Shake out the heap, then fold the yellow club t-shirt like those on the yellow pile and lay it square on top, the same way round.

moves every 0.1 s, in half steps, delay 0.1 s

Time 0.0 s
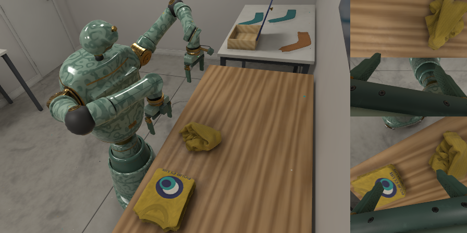C542 R462677431500600500560500580110e410617381 L506668505499600500440499420110e490603575

hold
B500504506
B499513521
L502500503 B499525539
R503498510 L503502510 B498534552
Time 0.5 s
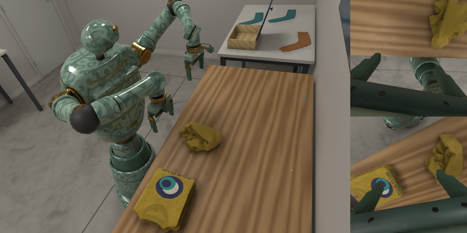C542 R466678436500600501557499582110e414617384 L507668511500600500443500418110e490603579

B497537556
B497534551
B499525538
B500512519
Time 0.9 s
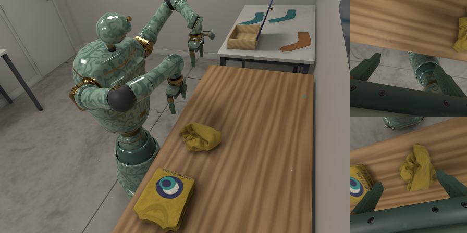C542 R483677464499600500543500590110e440617403 L511668545499600499457499410110e483603607

hold
hold
hold
hold
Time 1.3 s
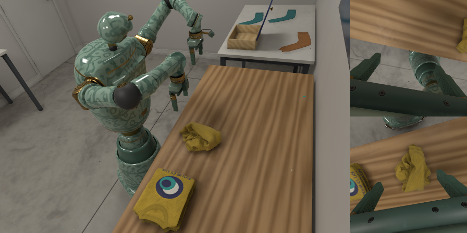C542 R484677466500600501542500591110e444617407 L511668547499600500458499409110e481603613

hold
hold
hold
hold
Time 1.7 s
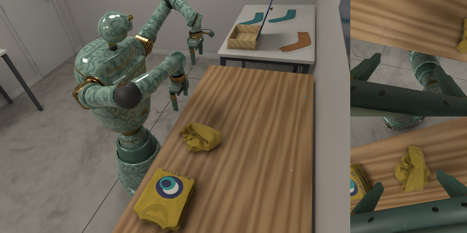C542 R484677467500600500541500591110e444617407 L511668548499600500458499409110e481603613

hold
R497512502500502500495
R495528503500504500485
R494548506500506500500
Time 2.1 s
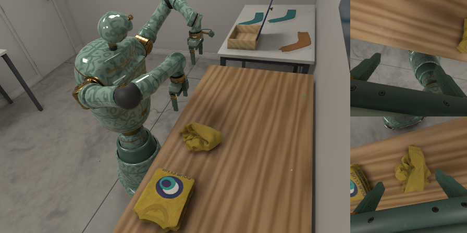C542 R484679467499600500542500591095e445618407 L511668548499600500458499409110e481603613

R491562509500508500488
R490570510500510500500
R490574510499510498489
R490576510499510498500
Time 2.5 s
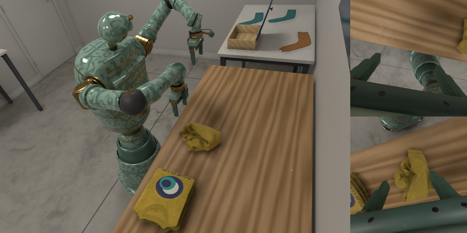C542 R483693469499600500548500588072e447625407 L511668548499600500458499409110e481603613

R488576511500510500488
R488576511500510500500
R490576510500508500490
R490572510499508498500
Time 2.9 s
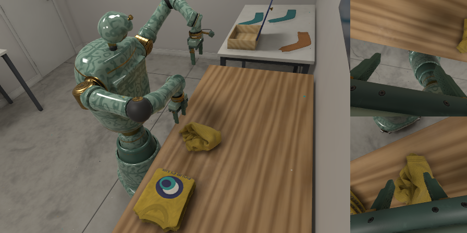C542 R481709471499600500555500584050e450635408 L511668548499600500458499409110e481603613

R491566509499508498495
R492552507500508500500
R494536506
R497516502502502499500
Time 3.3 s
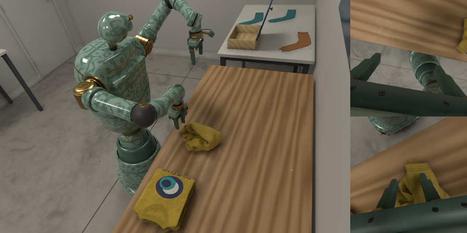C542 R479722473499600500559501580045e452644410 L511668548499600500458499409110e481603613

hold
hold
hold
hold
R500506500
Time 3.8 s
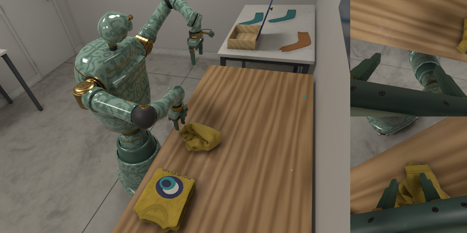C542 R479724473500600500560500580045e452646410 L511668548499600500458499409110e481603613

R500516500
R498528501
R498536501
R498538501
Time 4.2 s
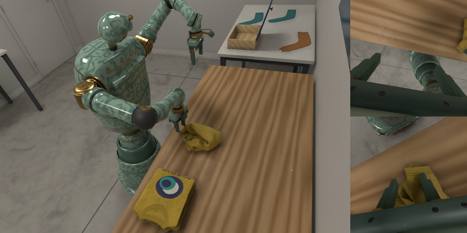C542 R479729473500600500560500580045e452649411 L511668548499600500458499409110e481603613

R500536500
R499530498
R499520498e498520501
R500510500
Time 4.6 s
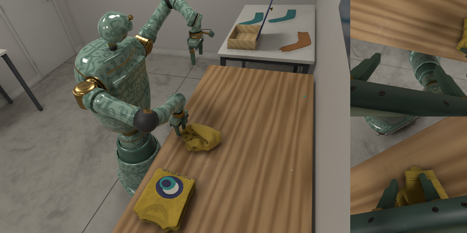C542 R479735473500600500560500580045e453652412 L511668548499600500458499409110e481603613

hold
R498500501
hold
hold
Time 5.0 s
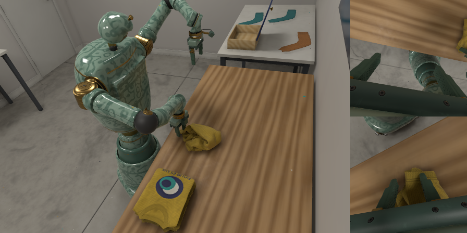C542 R479736473500600500560500580045e452654412 L511668548499600500458499409110e481603613

hold
R500498500500500500489
hold
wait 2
R498500501500500500489
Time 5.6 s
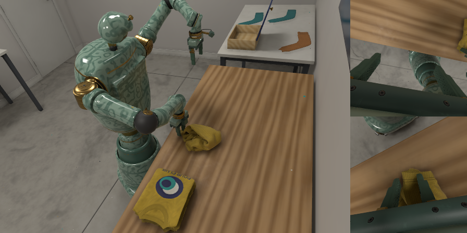C542 R479736473500600500560500580034e452654412 L511668548499600500458499409110e481603613

hold
hold
hold
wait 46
R500500500500500500490
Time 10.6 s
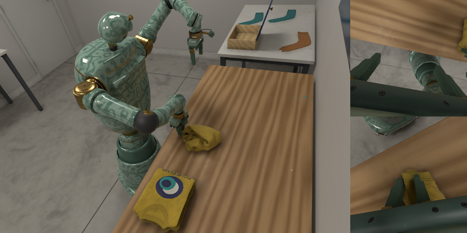C542 R479736473500600500560500580023e452654412 L511668548499600500458499409110e481603613

R500500500500500500490
R498500501500500500497
hold
hold
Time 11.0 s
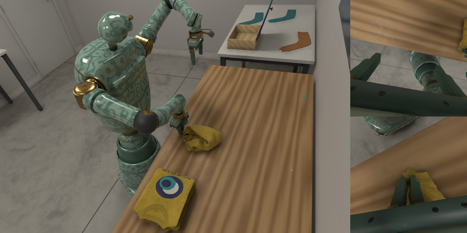C542 R479736473500600500560500580009e452654412 L511668548499600500458499409110e481603613

R499498498499500498495
R499498498499500498495
hold
R500500500
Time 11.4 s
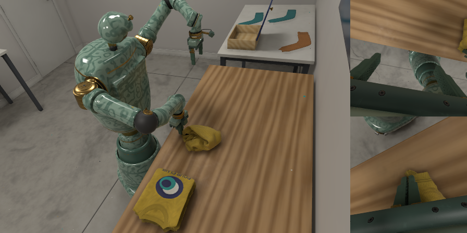C542 R479736473500600500560500580002e452654412 L511668548499600500458499409110e481603613

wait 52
R502486499
R507470496502498499500
R510448494505496497500
R511432491506496494500
